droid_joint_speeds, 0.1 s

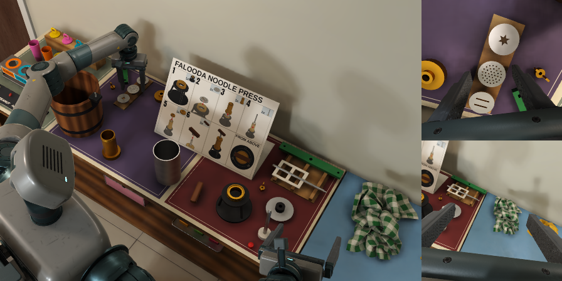R joints -4 68 50 143 -99 81 12, 469 -424 1165, 85 21 -47, 35 -91 23, 128. L joints 71 49 -68 56 -105 89 -137, 703 544 816, 0 0 -100, -61 79 0, 71. Torso joints 666. Base. Camera -99 -612 2198, 46 42 -78, 69 -72 2

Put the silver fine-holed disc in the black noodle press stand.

[0.00, 0.00, 0.00, 0.00, 0.00, 0.00, 0.00, 0.00, -0.03, 0.04, 0.02, 0.04, 0.03, -0.03, -0.01, 0.66, 0.000, 0.000, 0.000, 0.00]
